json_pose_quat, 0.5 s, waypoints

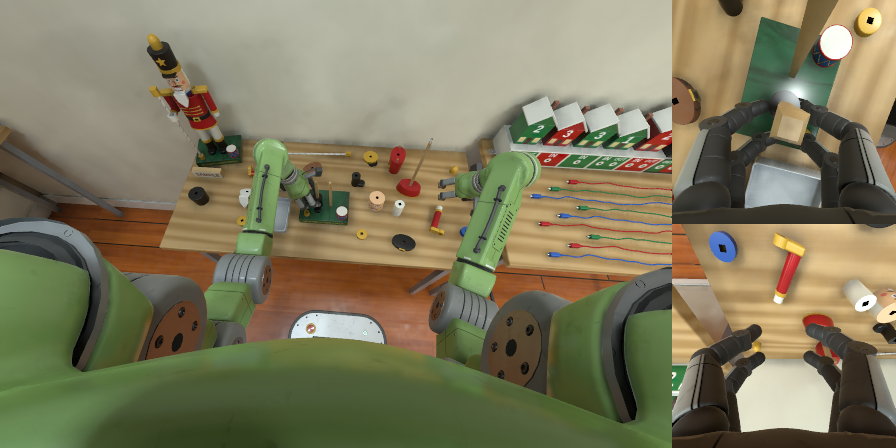R 534 -322 154, 39 2 -92, -5 100 0, 48, tips 19 -32 147, 18 32 147, -18 32 147, -18 -32 147. L 524 121 71, 8 -33 -94, -97 -25 0, 31, tips 19 23 147, 18 -24 146, -18 -9 142, -18 8 142. Base. Camera 94 4 802, 43 3 -90, 8 -100 0
{"right": {"position": [0.534, -0.322, 0.154], "rotation": [0.200, -0.025, 0.979, 0.007], "gripper": 0.048, "thumb": [0.019, -0.032, 0.147], "index": [0.018, 0.032, 0.147], "middle": [-0.018, 0.032, 0.147], "ring": [-0.018, -0.032, 0.147]}, "left": {"position": [0.524, 0.121, 0.071], "rotation": [0.106, 0.780, -0.603, 0.133], "gripper": 0.031, "thumb": [0.019, 0.023, 0.147], "index": [0.018, -0.024, 0.146], "middle": [-0.018, -0.009, 0.142], "ring": [-0.018, 0.008, 0.142]}, "base": [0.000, 0.000, 0.000]}

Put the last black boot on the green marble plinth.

{"right": {"position": [0.534, -0.322, 0.155], "gripper": 0.049, "thumb": [0.019, -0.033, 0.147]}, "left": {"position": [0.521, 0.134, 0.082], "rotation": [0.104, 0.780, -0.603, 0.132], "gripper": 0.042, "thumb": [0.019, 0.029, 0.147], "index": [0.018, -0.028, 0.146], "middle": [-0.018, -0.027, 0.146], "ring": [-0.018, 0.027, 0.146]}}
